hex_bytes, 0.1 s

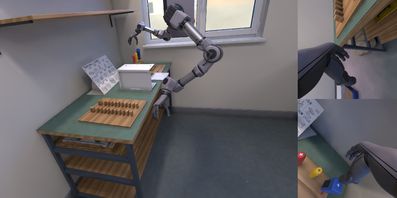R -216 312 1998, -7 99 14, -99 -8 8, 65, tips 15 7 124, 24 87 125, 5 86 125, -14 87 121, -36 87 110. L 22 602 870, 21 83 -52, 96 -6 28, 65, tips 15 -6 124, 24 -87 125, 5 -87 125, -14 -86 122, -36 -87 109. Base. Camera 1417, -5 47 88, 99 11 0

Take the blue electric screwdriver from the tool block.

7AC7798888338717E6544800800800800800800800800800800800800800800800800800800800800800520800800800800800800800800800800800800800800800800800800
